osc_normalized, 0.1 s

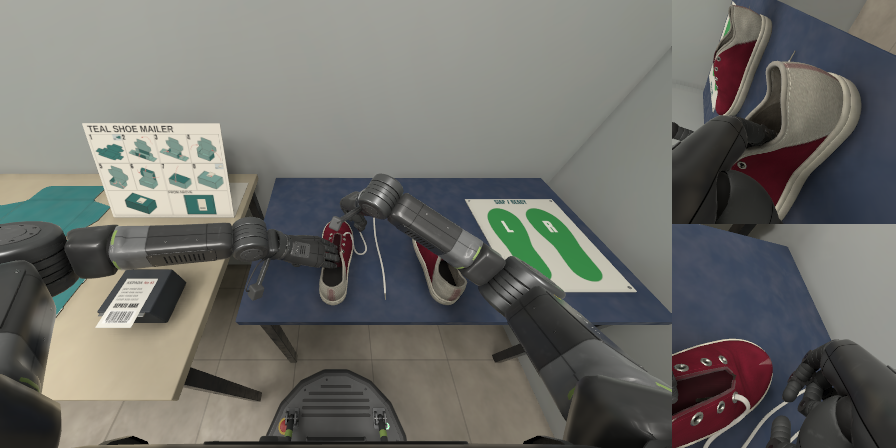R 535 -54 102, 9 -16 -98, 86 52 -1, 6, tips 17 32 106, 18 62 108, 7 44 74, -10 40 66, -21 39 60. L 433 64 55, 42 -4 -91, 9 100 0, 96, tips 15 13 123, 21 -106 124, 4 -107 126, -13 -107 122, -28 -105 102. Base. Head 0 46. Camera 100 1 601, 66 0 -76, 0 -100 0

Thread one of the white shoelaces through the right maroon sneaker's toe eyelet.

[0.015, -0.046, 0.035, 0.038, 0.033, 0.097, 0.89, 0.000, 0.000, 0.000, 0.000, 0.000, 0.000, 0.000, 0.000, 0.000, 0.000, 0.000, 0.000, 0.000, 0.000, 0.000, 0.000, -0.002, 0.000, 0.000, 0.000, 0.000, -1.00, 0.000, 0.000, 0.000, 0.000, 0.000, 0.000, 0.000, 0.000, 0.000, 0.000, 0.000, 0.000, 0.000, 0.000, 0.000, 0.000, 0.000, 0.000, 0.000, 0.000]
